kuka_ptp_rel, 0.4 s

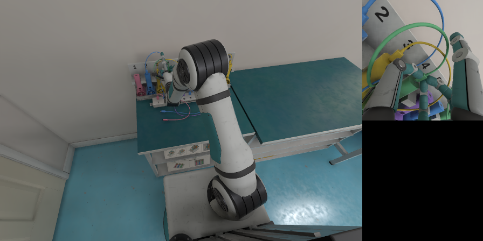R joints -16 41 112 21 -65 80, 774 116 193, 100 -5 1, -5 -100 1, 10, tips 0 -12 132, 90 -29 145, 8 12 133, -5 11 132, -94 -28 143. Torso joints 622. Base. Head -10 56. Camera 10 175 756, 55 -10 -83, -17 -99 0

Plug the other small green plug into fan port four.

PTP_REL {A1 0.01, A2 -2.62, A3 0.91, A4 0.44, A5 3.19, A6 -0.71}
GRIP(0.0)
